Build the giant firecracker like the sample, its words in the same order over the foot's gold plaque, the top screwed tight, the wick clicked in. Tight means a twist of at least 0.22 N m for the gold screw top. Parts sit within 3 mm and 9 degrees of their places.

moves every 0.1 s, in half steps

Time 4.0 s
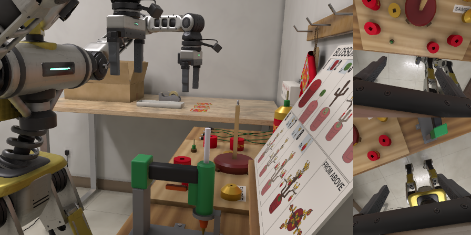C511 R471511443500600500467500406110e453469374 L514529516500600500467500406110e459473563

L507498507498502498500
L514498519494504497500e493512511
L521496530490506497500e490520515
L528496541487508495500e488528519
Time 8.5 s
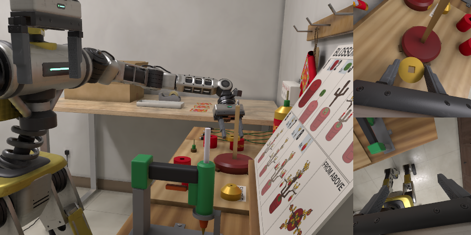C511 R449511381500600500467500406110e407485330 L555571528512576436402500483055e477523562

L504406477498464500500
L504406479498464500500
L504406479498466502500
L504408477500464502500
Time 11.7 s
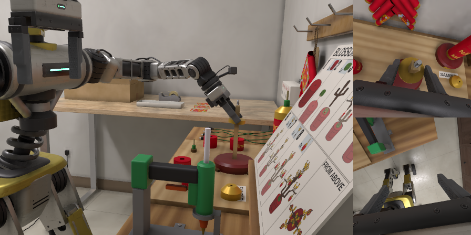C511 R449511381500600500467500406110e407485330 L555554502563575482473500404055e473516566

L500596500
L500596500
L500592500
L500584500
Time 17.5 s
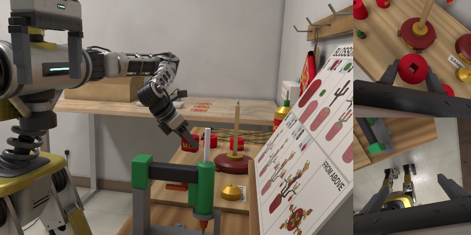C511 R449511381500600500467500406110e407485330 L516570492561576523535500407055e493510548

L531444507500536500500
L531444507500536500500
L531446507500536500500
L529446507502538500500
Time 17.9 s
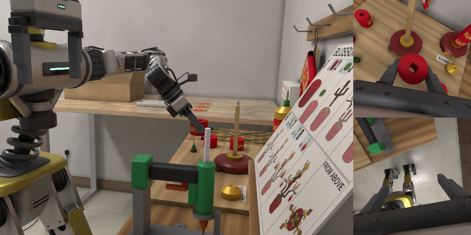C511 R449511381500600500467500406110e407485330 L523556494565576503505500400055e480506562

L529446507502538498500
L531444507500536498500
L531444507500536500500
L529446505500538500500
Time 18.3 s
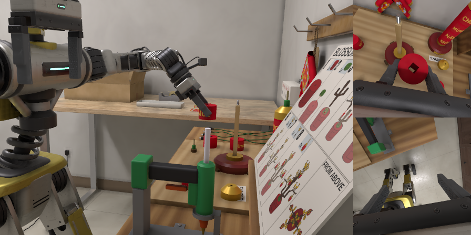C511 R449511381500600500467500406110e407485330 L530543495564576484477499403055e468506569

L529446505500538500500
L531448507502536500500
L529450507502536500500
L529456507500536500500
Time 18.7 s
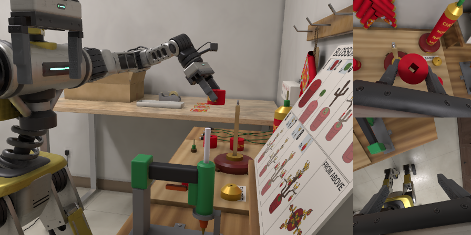C511 R449511381500600500467500406110e407485330 L537532496556576467450499413055e464507571

L529460507500538498500
L529468507502538498500
L529474507502536500500
L529480507500536500500
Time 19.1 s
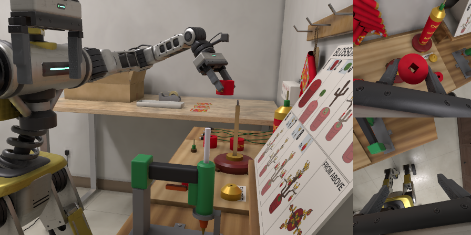C511 R449511381500600500467500406110e407485330 L543525498545576453428499430055e466505570

L527484507500538500500
L527490507500538498500
L527496507502536498500
L527500507502536500500e534482476
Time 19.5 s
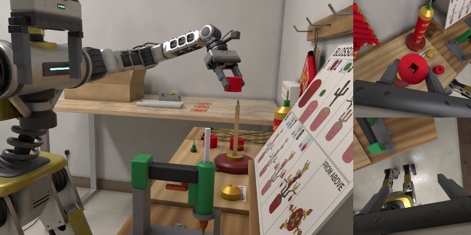C511 R449511381500600500467500406110e407485330 L549523500530576442411500454055e472503567

L527500505500534500500e535482474
L521500506500526498500e528488479
L515500504502518498500
L506500503502510500500
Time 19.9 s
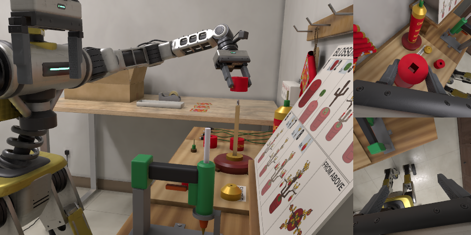C511 R449511381500600500467500406110e407485330 L553523501519576438404500471055e478500562

hold
L500500500500500500500
hold
L500504500
L500522500
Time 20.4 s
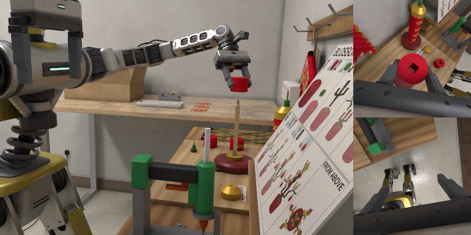C511 R449511381500600500467500406110e407485330 L553524501519576437404500471055e479500562

L500542500
L500552500
L500552500
L500544500
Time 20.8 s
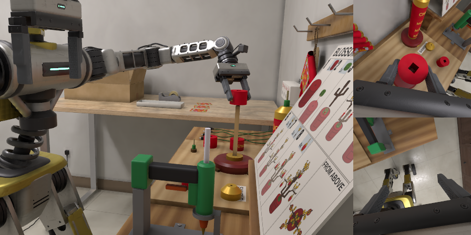C511 R449511381500600500467500406110e407485330 L553535501519576438404500471055e477503563

L500544498
L500568500
L500592502
L500602502
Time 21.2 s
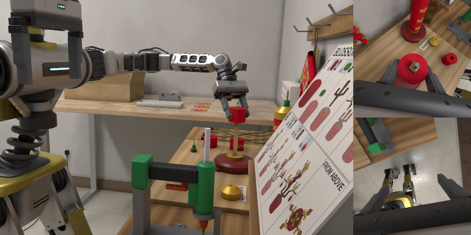C511 R449511381500600500467500406110e407485330 L553551501519576437404500471055e477507564

L500606500e506516495
L500604500e511516493
L500596500e517518488
L500574500500500500500e515516488
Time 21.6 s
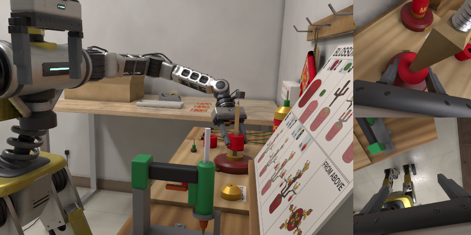C511 R449511381500600500467500406110e407485330 L553574501518576437404500471055e479511562

L500546502
L500522502
L500508500500500500525
L500502500
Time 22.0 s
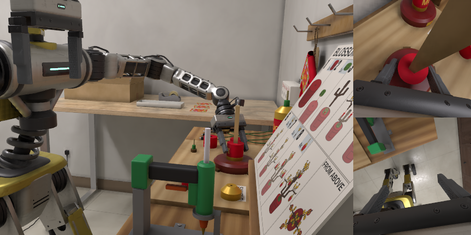C511 R449511381500600500467500406110e407485330 L553578501519576437404500471079e480512561

hold
hold
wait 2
L496488515
L491476533
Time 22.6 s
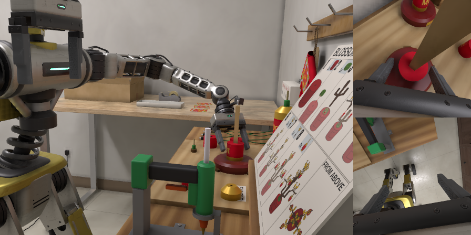C511 R449511381500600500467500406110e407485330 L553577502519576437404500471080e479512562

L484464556
L480460577500502500500
L477470591500504500500
L478486597500504500500
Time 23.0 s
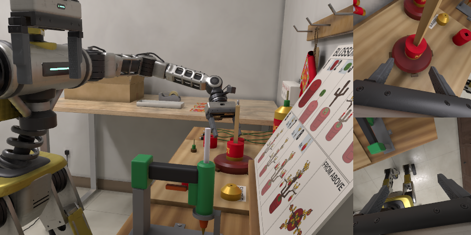C511 R449511381500600500467500406110e407485330 L548569521518576437404500473080e471511568

L478500599500506500500
L478508599500506500500
L478510599500506500500
L478508599500506502500
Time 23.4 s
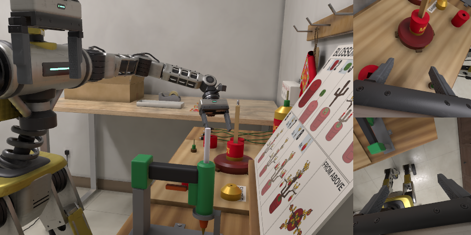C511 R449511381500600500467500406110e407485330 L543571543515575436403500477080e465511571

L480508599500506500500
L482510592500506500500
L485508572
L491504547502504500500
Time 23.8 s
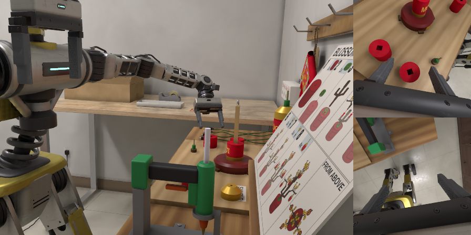C511 R449511381500600500467500406110e407485330 L539572561512575435402500481080e468512570

L495502525
hold
hold
hold
L501516492
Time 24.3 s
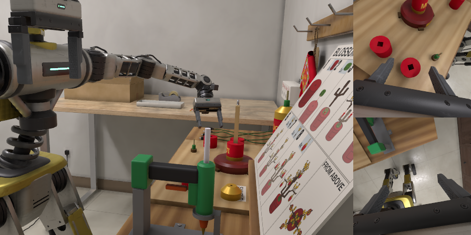C511 R449511381500600500467500406110e407485330 L539572563512576436402500482080e469512569

L500534484500500500497
L500552484
L501562490
L502554496
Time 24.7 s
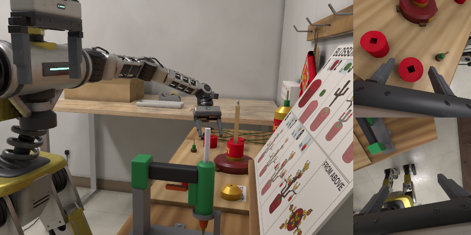C511 R449511381500600500467500406110e407485330 L539581560512576436402500482077e471515567

L502536500
L500520500
L500510500
hold
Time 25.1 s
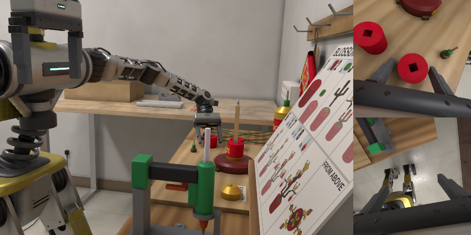C511 R449511381500600500467500406110e407485330 L539588560512576436402500482077e473518566

L500500500
L500500500500500500475
hold
hold
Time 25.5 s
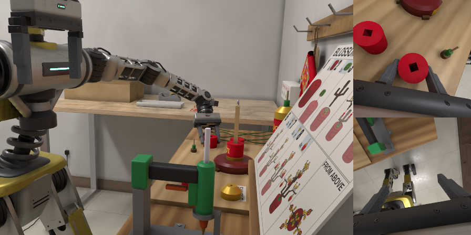C511 R449511381500600500467500406110e407485330 L539588560512576436402500482055e473518566

hold
L500496500
L500478500500498500500
L502458496500494500500
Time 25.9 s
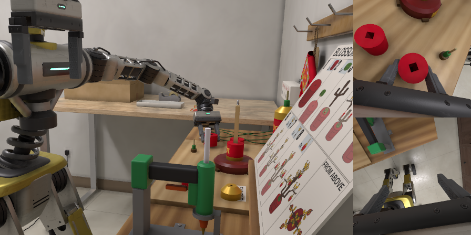C511 R449511381500600500467500406110e407485330 L539585560513576436402500481055e472517567

L507446487500484500500
L512442477500472500500
L513446472500464500500
L513450470498462500500
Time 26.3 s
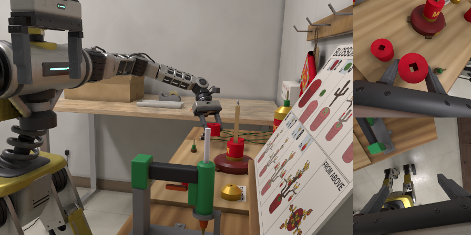C511 R449511381500600500467500406110e407485330 L542573555527576441409500459055e461511573

L515454468498464500500
L515456468498464500500
L513456470500462500500
L513456472500462500500
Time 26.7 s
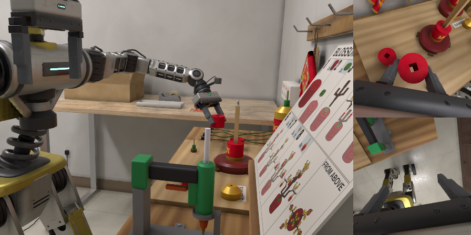C511 R449511381500600500467500406110e407485330 L545563548543576451424501435055e451508576

L513458470498462500500e477500508
L515458470498462500500
L515456470498464500500
L513458472498464502500
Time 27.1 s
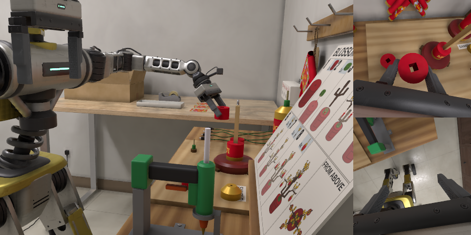C511 R449511381500600500467500406110e407485330 L548553541555575464445500417055e448507577

L513458472500462502500
L513458470500462500500
L513458470498462500500
L513458470498462500500
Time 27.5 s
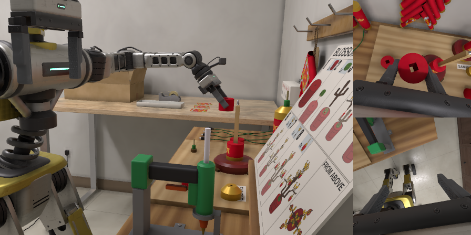C511 R449511381500600500467500406110e407485330 L551544535563575481471500404055e450507576

L513458472500462500500
L513456472500462500500
L513456472500462500500
L511458473498462500500
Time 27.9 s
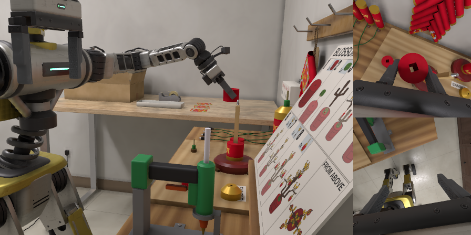C511 R449511381500600500467500406110e407485330 L554534529566575500500500400055e461508573

L509464469498462500500
L507468467500462500500
L507472467500462500500
L504476465500462500500
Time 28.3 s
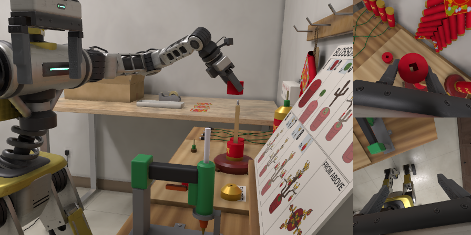C511 R449511381500600500467500406110e407485330 L555527521563575518529499404055e475509565

Re500500500 L502480464500462500500e565492449
L500484462500464500500
L498488462500464500500
L496494460500462502500
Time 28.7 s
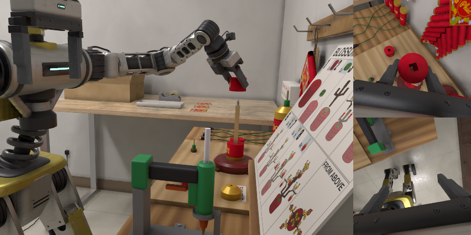C511 R449511381500600500467500406110e407485330 L555524513555575535555499416055e489508553

L496496458500462502500e546482439
L494496458500466500500e534454444
L494496466500472500500e520448460
L496496480500480500500e511458471
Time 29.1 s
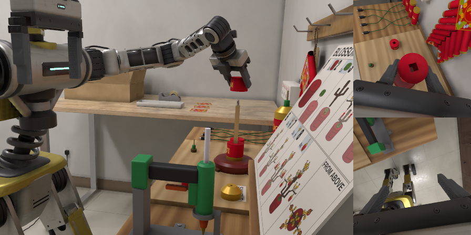C511 R449511381500600500467500406110e407485330 L554523505544576548573500432055e497500541

L499500490e503476488
Le500494498
L500500500500500500500
hold
L500502500
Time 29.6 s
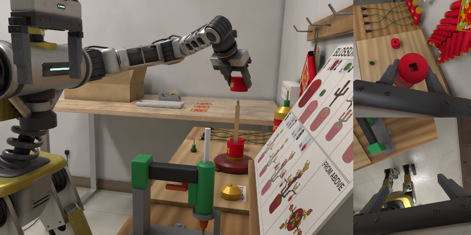C511 R449511381500600500467500406110e407485330 L554523504543575549575500434055e497497539

L500516500e497500506
L498534500e495498509
L498546500e495492507
L500552500e497500506
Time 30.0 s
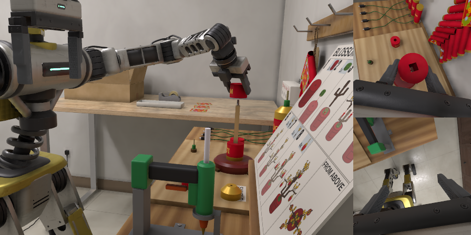C511 R449511381500600500467500406110e407485330 L554530504544575549575500434055e496496540

L500542500e500506502
L500532500e500508502
L500542500e502520502
L500560500e502528504
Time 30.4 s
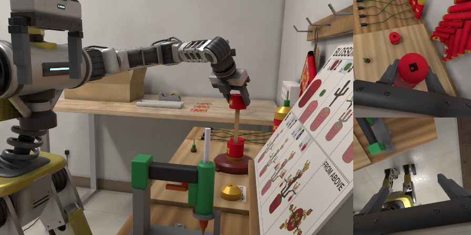C511 R449511381500600500467500406110e407485330 L554539504544575549575500434055e496499541

L500576500e504528500
L500586500e506530495
L500588500e504530498
L500582500
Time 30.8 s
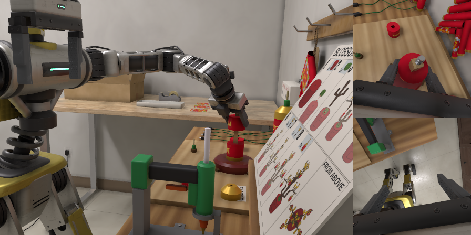C511 R449511381500600500467500406110e407485330 L554555504543575549575500434055e497506541

L500558500
L500536498
L500518498
L500508500498500500525
